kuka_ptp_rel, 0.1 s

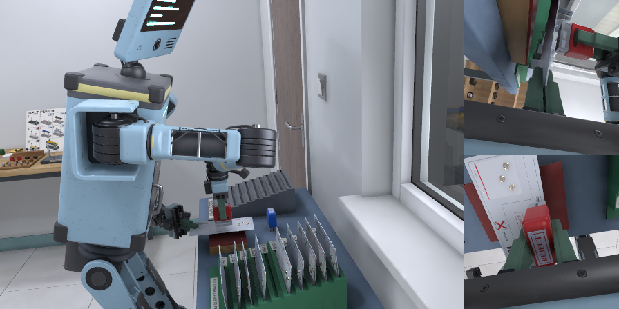R joints 98 8 -108 120 73 -76 -66, 265 18 119, 2 3 -100, 2 -100 -3, 26. L joints -34 24 -25 114 -25 30 -72, 167 75 54, 69 -72 1, -1 0 100, 0. Torso joints 488. Base. Camera 260 -1280 681, 4 96 -27, 99 -6 -8

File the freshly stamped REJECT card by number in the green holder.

R: PTP_REL {A1 1.70, A2 3.79, A3 0.89, A4 2.52, A5 1.66, A6 -0.06, A7 -2.46}
R: GRIP(0.0)
L: PTP_REL {A1 1.53, A2 2.20, A3 -0.47, A4 1.65, A5 -0.90, A6 -0.35, A7 0.78}
